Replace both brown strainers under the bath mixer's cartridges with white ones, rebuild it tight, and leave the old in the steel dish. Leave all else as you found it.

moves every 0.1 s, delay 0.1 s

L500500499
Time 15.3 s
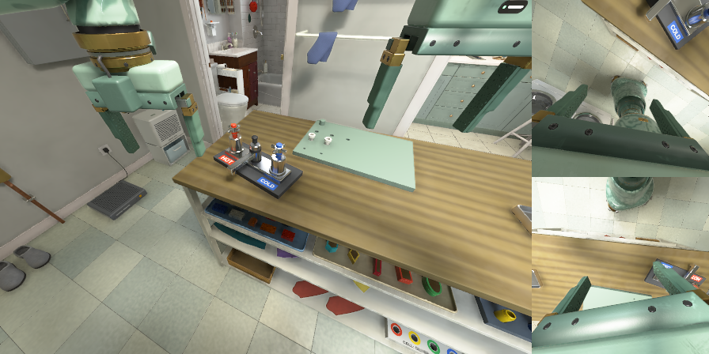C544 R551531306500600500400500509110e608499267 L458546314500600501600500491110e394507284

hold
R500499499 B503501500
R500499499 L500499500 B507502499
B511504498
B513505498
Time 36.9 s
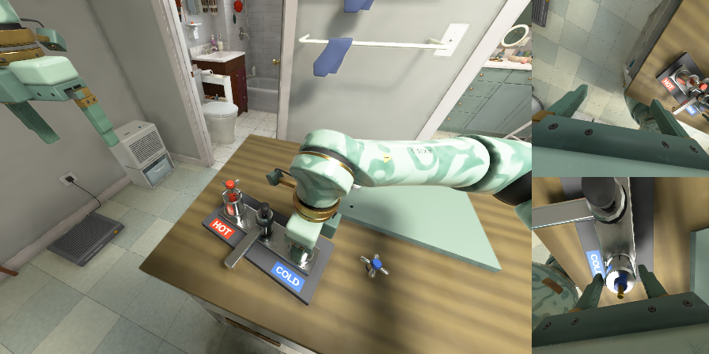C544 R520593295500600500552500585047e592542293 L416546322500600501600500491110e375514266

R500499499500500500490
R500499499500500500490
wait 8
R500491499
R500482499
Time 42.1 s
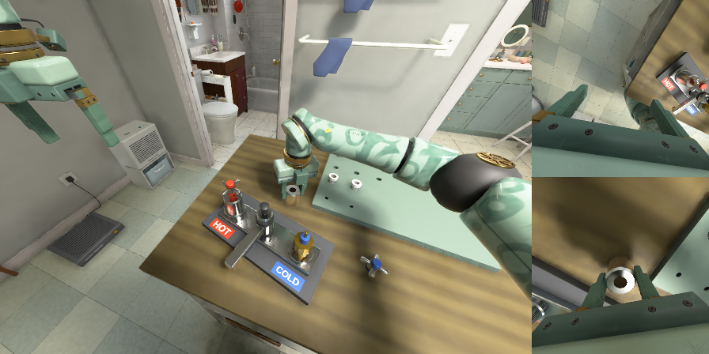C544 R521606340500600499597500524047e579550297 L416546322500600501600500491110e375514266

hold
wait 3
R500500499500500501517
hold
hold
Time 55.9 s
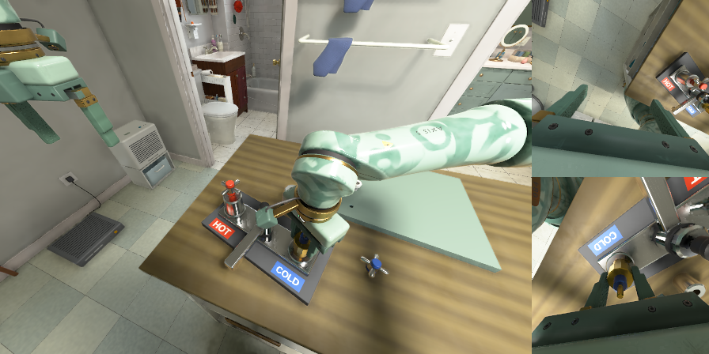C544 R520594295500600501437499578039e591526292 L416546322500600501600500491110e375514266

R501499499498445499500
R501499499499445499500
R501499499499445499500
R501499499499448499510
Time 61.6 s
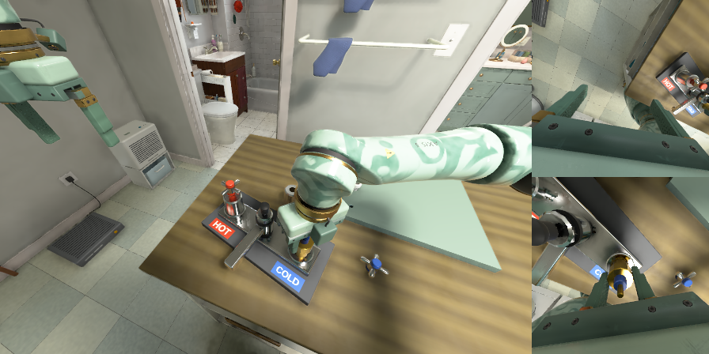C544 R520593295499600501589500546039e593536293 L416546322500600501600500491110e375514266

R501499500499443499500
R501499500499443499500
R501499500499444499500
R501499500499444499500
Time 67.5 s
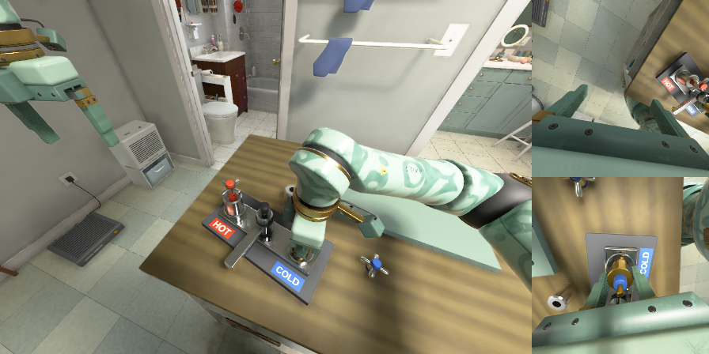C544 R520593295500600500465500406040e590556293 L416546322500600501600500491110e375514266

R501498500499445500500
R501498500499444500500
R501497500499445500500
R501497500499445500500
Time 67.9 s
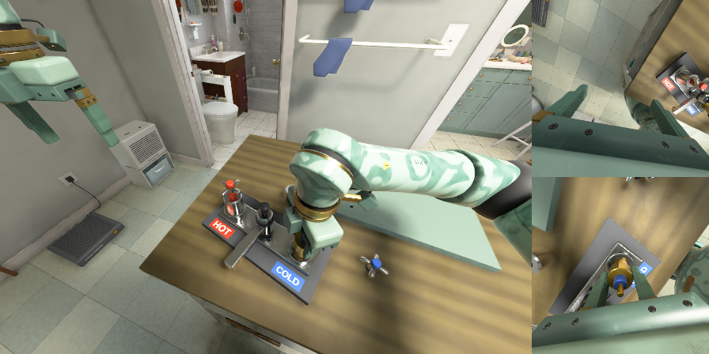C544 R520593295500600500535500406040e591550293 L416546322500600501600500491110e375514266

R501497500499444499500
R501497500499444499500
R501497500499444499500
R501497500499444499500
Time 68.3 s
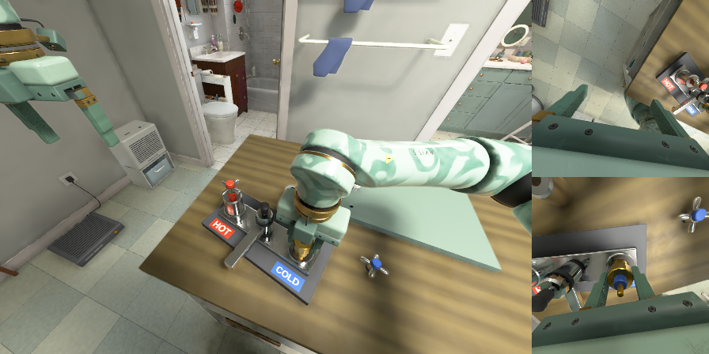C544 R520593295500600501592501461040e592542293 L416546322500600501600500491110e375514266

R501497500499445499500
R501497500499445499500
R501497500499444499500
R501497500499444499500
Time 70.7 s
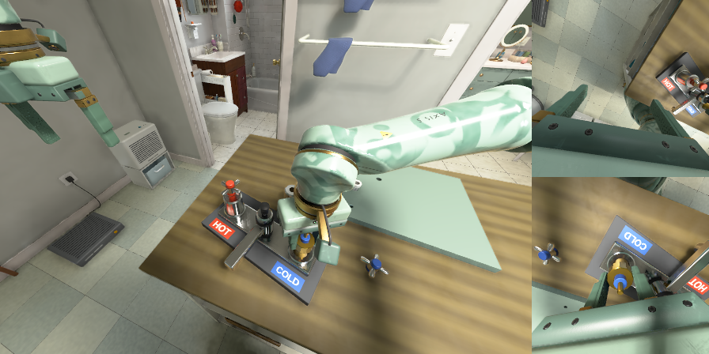C544 R520592295500600500402500481040e590518290 L416546322500600501600500491110e375514266

R500476499
R500473499
R500472500
R501474500
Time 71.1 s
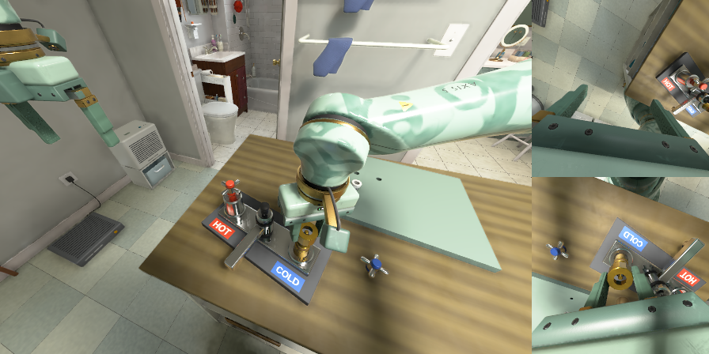C544 R520582295500600500402500481040e591514288 L416546322500600501600500491110e375514266

R503480501500502500500
R508486503500504500500
R517493506500506500500
R524499508500509500500
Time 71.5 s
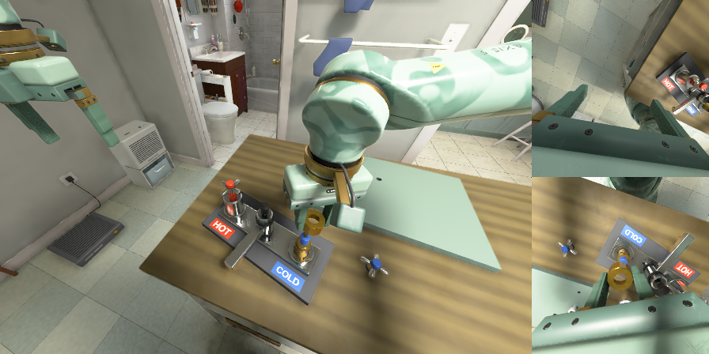C544 R522574296500600500401500485040e593509285 L416547322500600501600500491110e375514266

R530506510500510500500
R533511512500510500500
R534518513500510500500
R534524513501511500500
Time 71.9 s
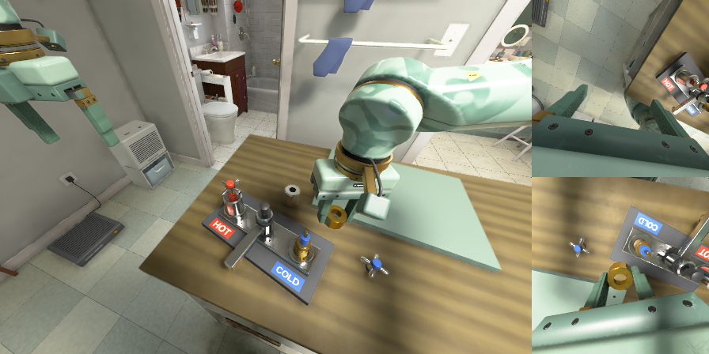C544 R535578301500600499400500500040e603512280 L416546322500600501600500491110e375514266

R535530512501511500500
R534532512500510499500
R531534511500510499500
R527534510500510500500
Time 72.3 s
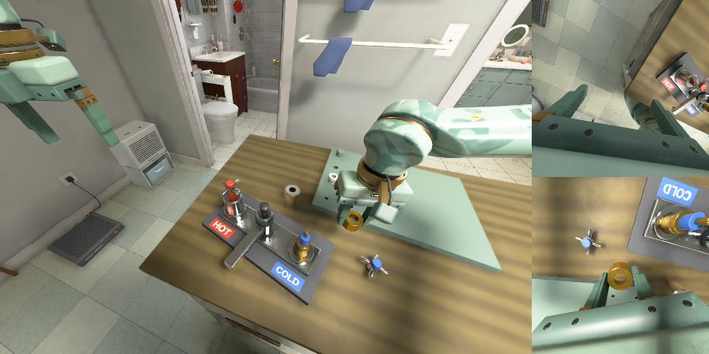C544 R550591306500600499401500515040e613520275 L416546322500600501600500491110e375514266

R520532507500510500500
R512529504501510500500
R506525502501508500500
R502519500500506500500
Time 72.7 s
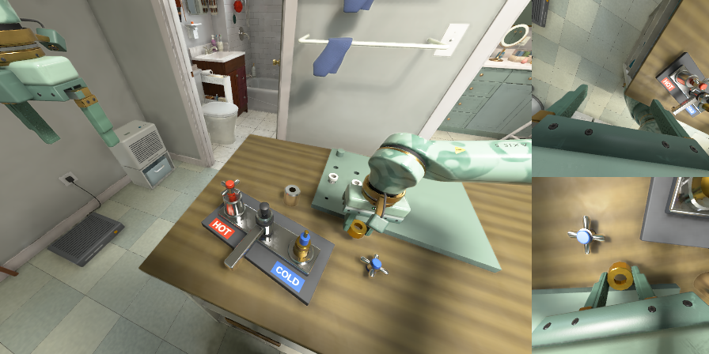C544 R557605309500600500404500529040e617528273 L416546322500600501600500491110e375514266

R500511499
hold
hold
hold
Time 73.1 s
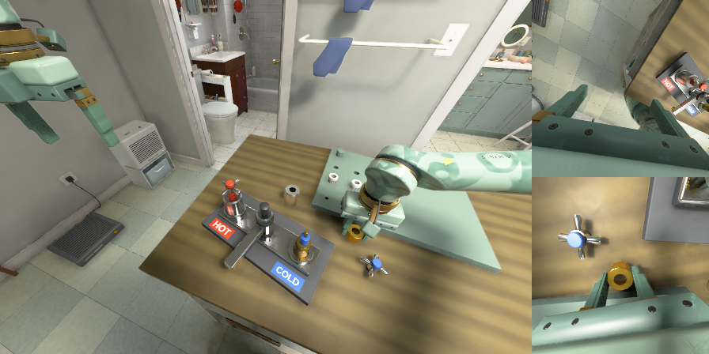C544 R558609309500600500406500533040e617531274 L416546322500600501600500491110e375514266

R499503500
R499507500501500500500
R499507500
R500504500
hold
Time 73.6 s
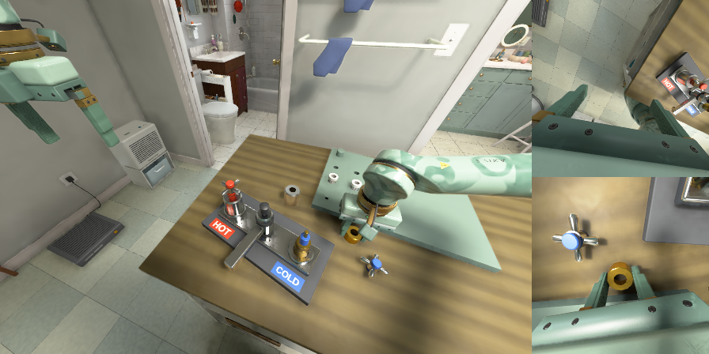C544 R557611309500600500406500533040e617532275 L416546322500600501600500491110e375514266

hold
hold
R500499500
hold
hold
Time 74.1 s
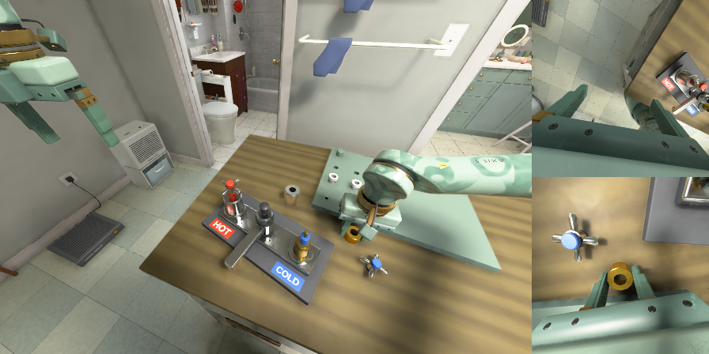C544 R557611309500600500406500533040e617533275 L416546322500600501600500491110e375514266

hold
R500500499500500500516
hold
hold
hold
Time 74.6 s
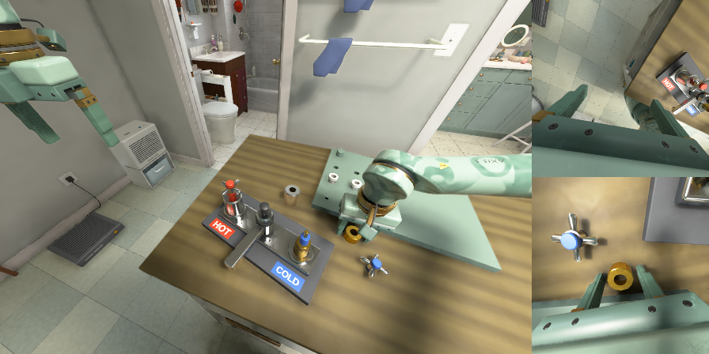C544 R557611309500600500406500533056e617533275 L416546322500600501600500491110e375514266

hold
R500494500
R500486499
R500477499
R500470499
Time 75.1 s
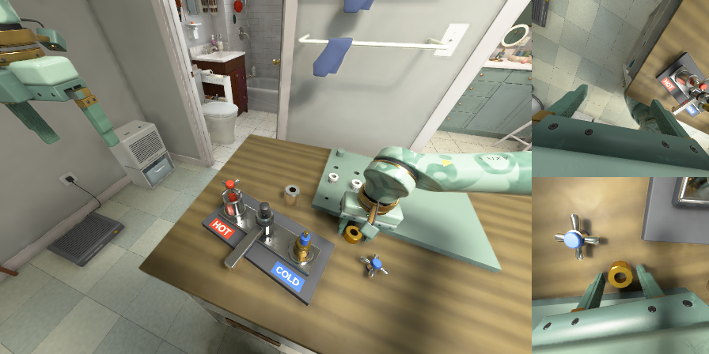C544 R557609309500600500406500533056e617531274 L416546322500600501600500491110e375514266

R496465498500502500500
R491462496500506500478
R483462493500511499500
R473463489500516499500
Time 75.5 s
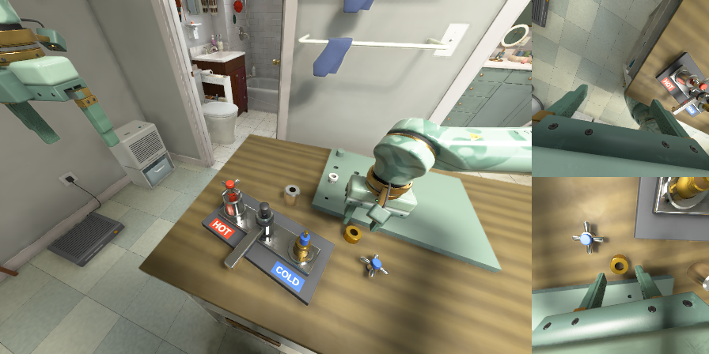C544 R556595309500600501407499537036e617524272 L416546322500600501600500491110e375514266

R465466486500519500500
R460470484500519500500
R458478483500519500500
R457487483500520500500
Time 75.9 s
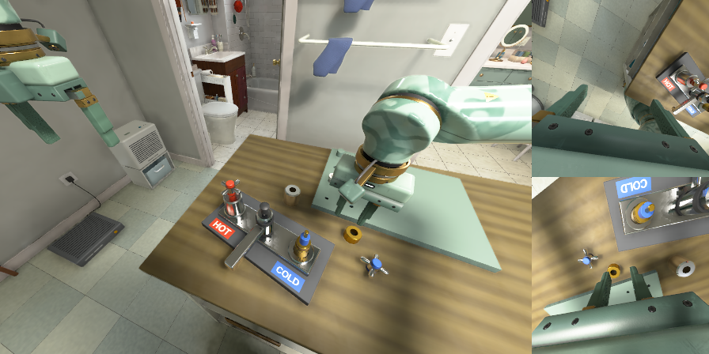C544 R542580303501600501419500559034e609517277 L416546322500600501600500491110e375514266

R460494484500520500500
R464499486500519501500
R472502489500516501500
R482504493500512501500
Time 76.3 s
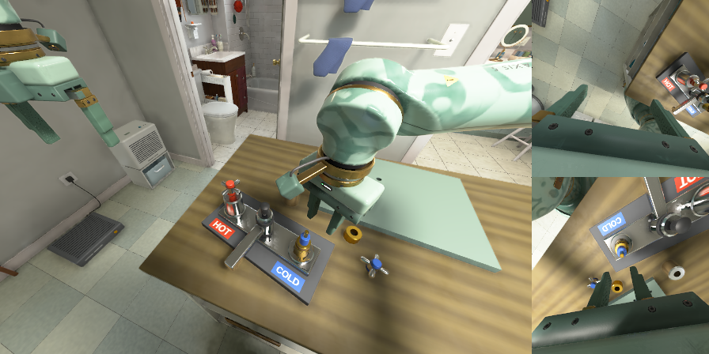C544 R525577297501600501439500579034e596514286 L416546322500600501600500491110e375514266

R491502496500507501500
hold
R500500499500500500500
hold
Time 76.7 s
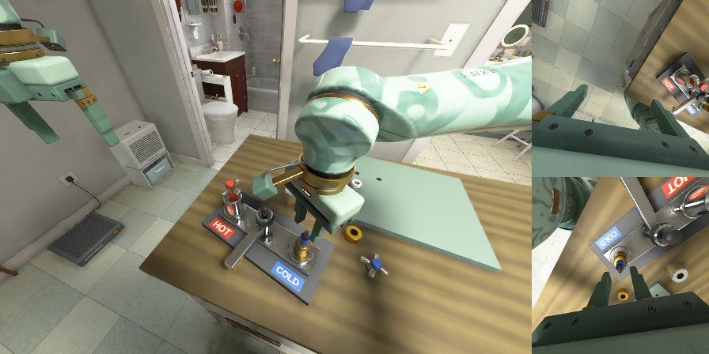C544 R520578295500600501449500586034e592515288 L416546322500600501600500491110e375514266

R500500500
R500502500
R501506500
R501511500499500500500
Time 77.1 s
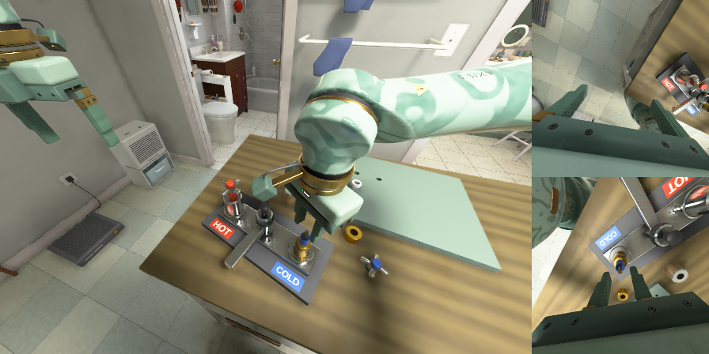C544 R520578295500600501449500586034e591516288 L416546322500600501600500491110e375514266

R500515500
R500518500
R501521500
R500516499
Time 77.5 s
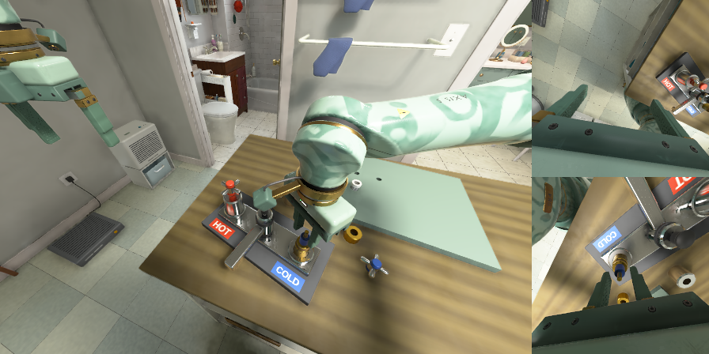C544 R520585295500600500449501586034e591519290 L416546322500600501600500491110e375514266

R500509499
hold
hold
R500500500500500500466
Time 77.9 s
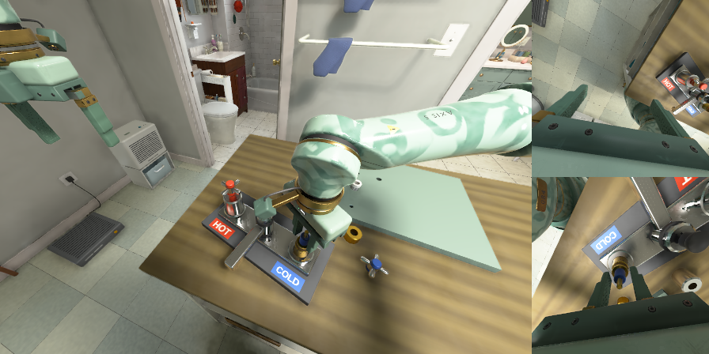C544 R520589295500600500449500586034e591522291 L416546322500600501600500491110e375514266

hold
hold
hold
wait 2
R500492500
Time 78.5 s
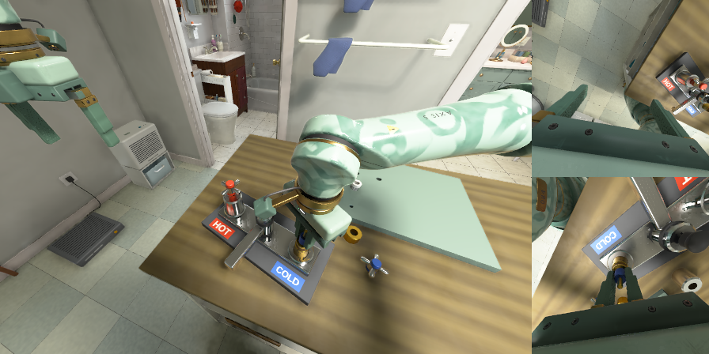C544 R520589295500600499449501586018e591522291 L416546322500600501600500491110e375514266

R500485500
R500481500
R500481500
R503484504501501500500
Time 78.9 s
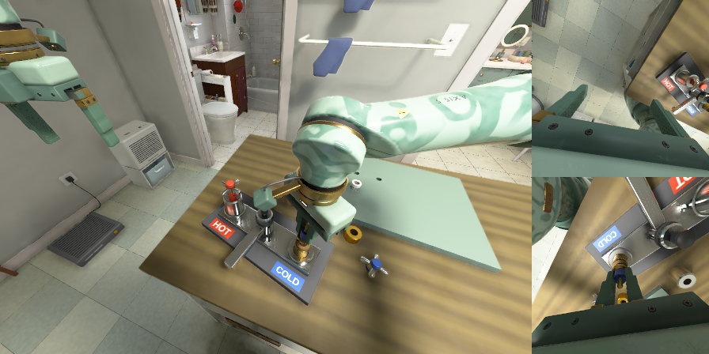C544 R520583295500600499449501586018e591519290 L416546322500600501600500491110e375514266

R507489509500503500500
R513494519500505500500
R519497528500507500500
R524500535500508500500
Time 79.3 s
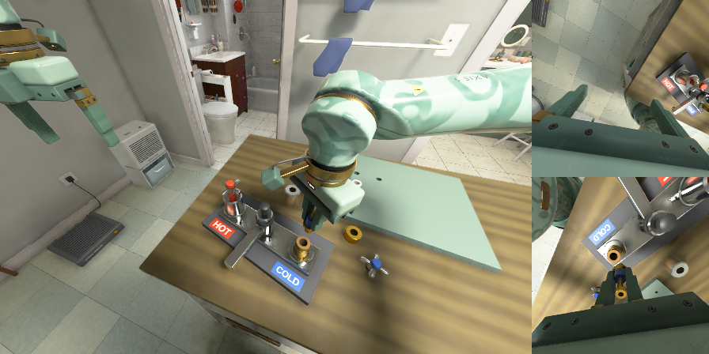C544 R524579301500600500453501588018e594517288 L416546322500600501600500491110e375514266

R526502539501508500500
R527505540501508500500
R528506541501508500500
R528507541501508500500
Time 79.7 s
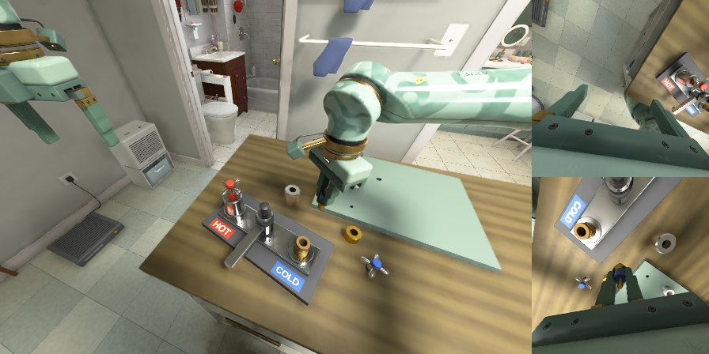C544 R535581318500600499464501593018e599518285 L416546322500600501600500491110e375514266

R528508541501508500500
R528509541501508500500
R527509541501508500500
R527509541501508499500
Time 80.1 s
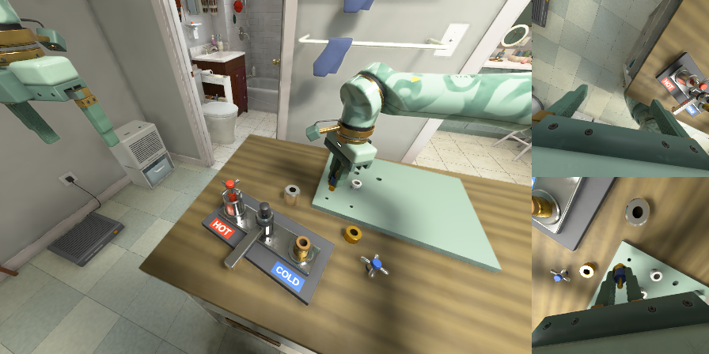C544 R547585335500600499476500597018e601522285 L416546322500600501600500491110e375514266

R527509541501508499500
R525507538501508500500
R521507533501507500500
R515506524501506500500
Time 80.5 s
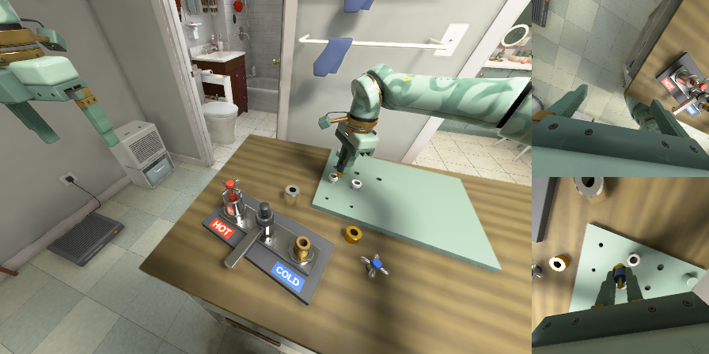C544 R558589351500600499488501599018e596525289 L416546322500600501600500491110e375514266

R509504515501504499500
R504502507
hold
hold
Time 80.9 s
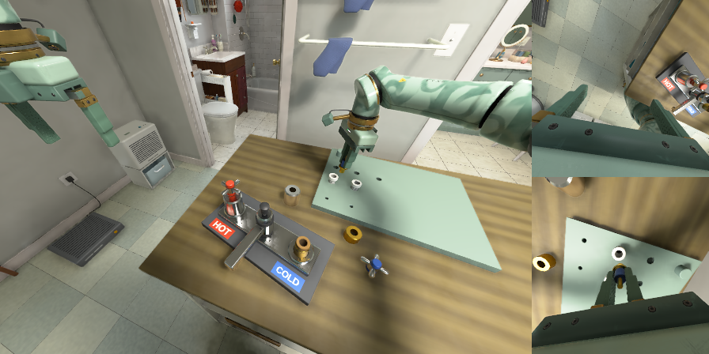C544 R562591357501600500492500600018e593528291 L416546322500600501600500491110e375514266

hold
R494501499
R489503499500500501500
R486505499
R487505499
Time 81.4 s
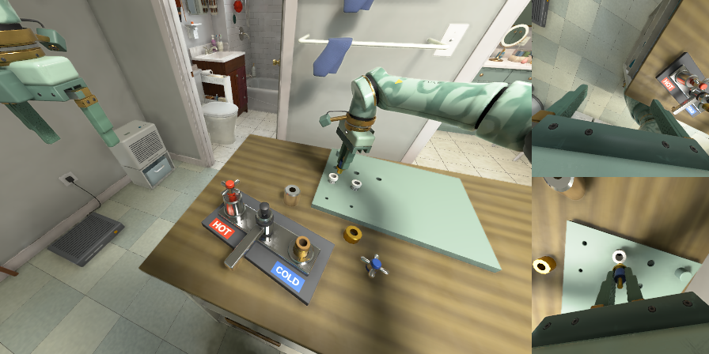C544 R560591357500600500492500600018e592528292 L416546322500600501600500491110e375514266

R492503499
hold
hold
hold
R500500500
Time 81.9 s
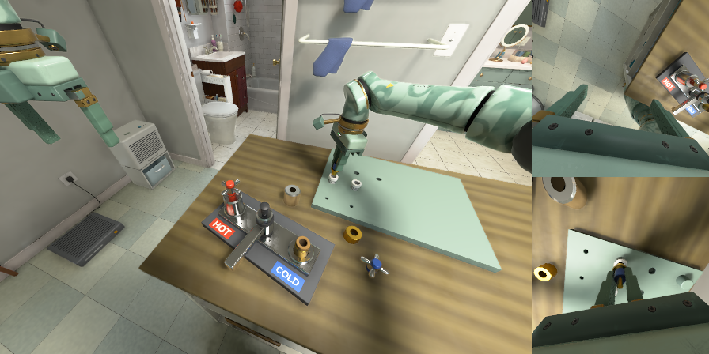C544 R556593357500600500492500600018e590529293 L416546322500600501600500491110e375514266

R500501500
R500503500500497500500
R501504500501495500500
R500505500501493500500
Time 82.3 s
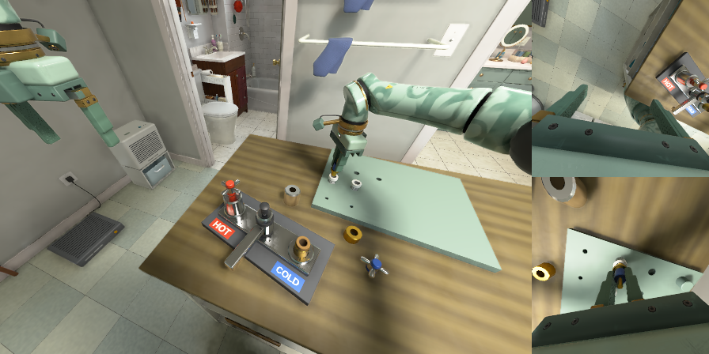C544 R556594357500600500489500599018e590530293 L416546322500600501600500491110e375514266

R500505499500492500500
R500505499500491500500
R500505499500491500500
R500505500500491500500
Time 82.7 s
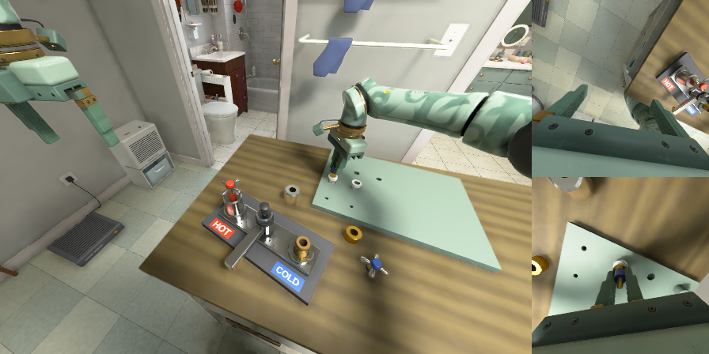C544 R556597357500600500477499597018e590531293 L416546322500600501600500491110e375514266

R500505500500491500500
R500505500500490500500
R500505499500490500500
R500504499500491500500
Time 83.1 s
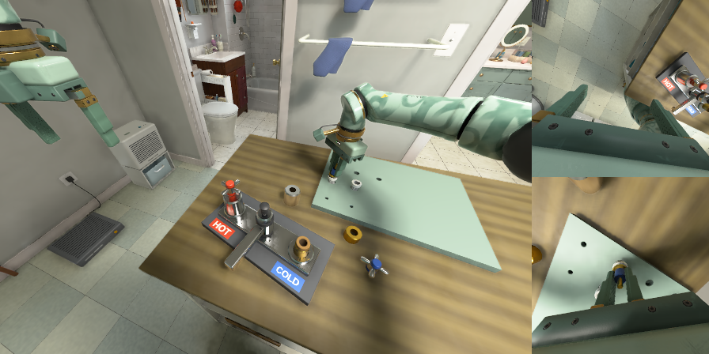C544 R556599357500600500464500593018e590532293 L416546322500600501600500491110e375514266

R500505499500491500500
R500504500500492500500
R500503500500495500500
hold
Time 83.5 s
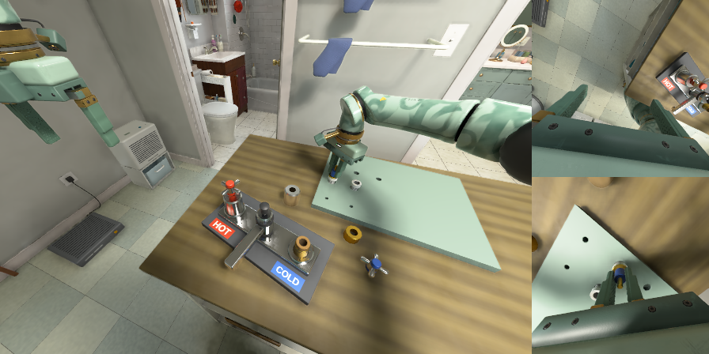C544 R556601357500600500453500588018e590533294 L416546322500600501600500491110e375514267

hold
R500500500
hold
hold
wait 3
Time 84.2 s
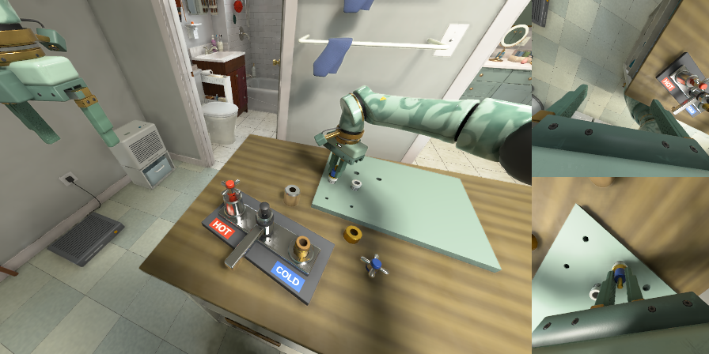C544 R556600357500600500452500588018e590533294 L416546322500600501600500491110e375514266

R500500500500500500516
hold
hold
hold
R500496499
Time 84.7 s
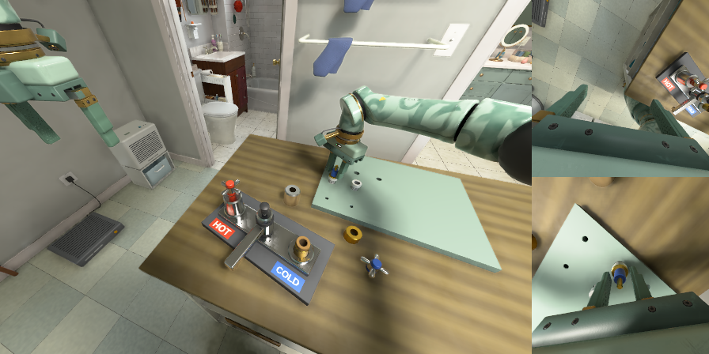C544 R556601357500600500452500588034e590533294 L416546322500600501600500491110e375514266

R500488499
R500480499
R500474499
R499474498500501500500
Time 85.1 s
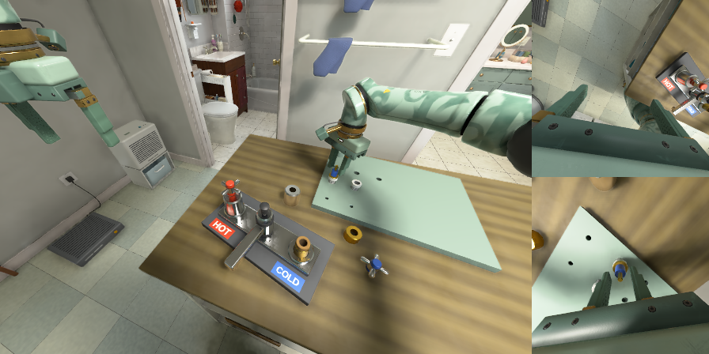C544 R556595357500600500452500588034e590530293 L416546322500600501600500491110e375514266

R496477493500503500500
R492483485500506500510
R486488475500509500500
R480493464500512500500
